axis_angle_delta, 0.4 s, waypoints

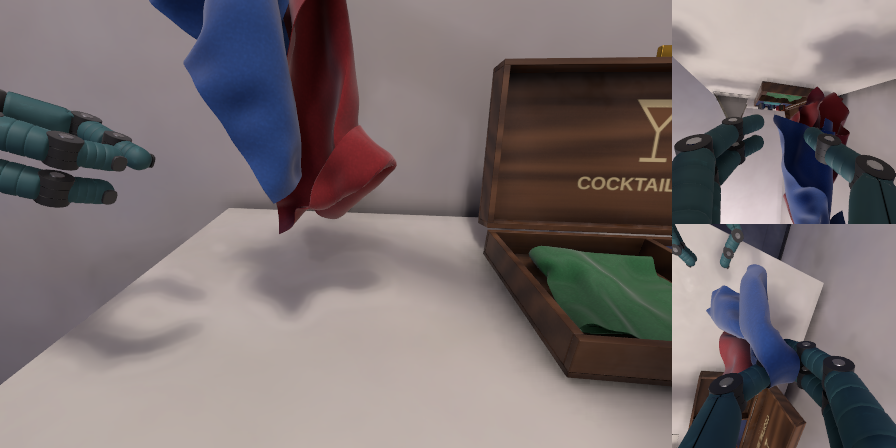R 507 87 379, 36 13 -93, 86 34 38, 0, tips 0 -2 145, 12 4 148, -12 2 146. L 404 183 171, 24 -87 -43, 96 26 -1, 39, tips 0 28 145, 12 -27 146, -12 -28 147. Base. Head 6 22. Camera 201 9 214, 92 9 -37, 10 -99 0

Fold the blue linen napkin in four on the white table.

right position: 0.0 0.0 0.0; rotation: 0.40 0.23 -0.89 0.1; thumb: 0.0 2.3 -1.4; index: 0.0 -2.2 -1.2; middle: 0.0 -1.8 -1.0
left position: 0.2 -2.6 -0.2; rotation: -0.66 -0.12 -0.74 9.7; gripper: 3.9; thumb: 0.0 0.0 0.0; index: 0.0 0.0 0.0; middle: 0.0 0.0 0.0
base: 0.0 0.0 0.0
